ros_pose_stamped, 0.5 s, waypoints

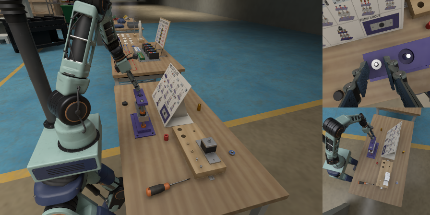R 312 389 235, 41 -2 -91, -1 -100 2, 32. Base. Camera 194 -592 699, 22 82 -53, 96 -26 0
pose: {position: {x: 0.3115, y: 0.3895, z: 0.2354}, orientation: {x: 0.978, y: -0.003, z: 0.207, w: 0.009}}
gripper: {position: 0.0325}
base: {forward: 0.0000, left: 0.0000, turn_left: 0.000}

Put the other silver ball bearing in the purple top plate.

pose: {position: {x: 0.3380, y: 0.3432, z: 0.2675}, orientation: {x: 0.981, y: -0.003, z: 0.194, w: 0.007}}
base: {forward: 0.0000, left: 0.0001, turn_left: 0.000}
